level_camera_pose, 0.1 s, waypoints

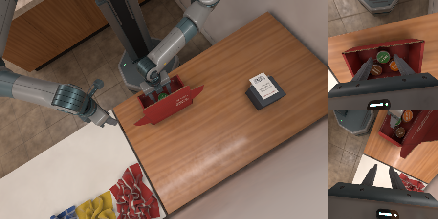R -337 694 165, 0 100 1, 75 0 -66, 45. L -150 870 317, 4 100 -7, 88 0 47, 79. Base. Camera 922, -15 95 27, 99 16 0
R416674291500600501575500434045 L462717329504600493588500547079 B500500500

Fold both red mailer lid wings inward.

R419673291500600501572500430045 L464702331504600494588499547079
